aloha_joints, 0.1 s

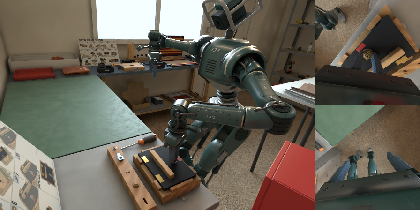R joints 91 43 -76 116 -82 103 -106, 388 -151 1054, 0 0 -100, 0 -100 0, 110. L joints 35 74 -46 108 75 -85 -11, 387 392 871, 0 -1 -100, 65 76 -1, 25. Torso joints 408. Base. Camera 600 962 1376, -20 -88 -43, -98 19 7
[0.618, 1.295, -0.808, 1.892, 1.311, -1.482, -0.198, 0.23, 1.595, 0.753, -1.330, 2.031, -1.439, 1.792, -1.847, 1.00, 0.408, 0.000, 0.000, 0.000]

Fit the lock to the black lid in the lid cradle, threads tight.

[0.630, 1.301, -0.825, 1.896, 1.305, -1.472, -0.699, 0.00, 1.595, 0.752, -1.331, 2.030, -1.439, 1.792, -1.847, 1.00, 0.408, 0.000, 0.000, 0.000]
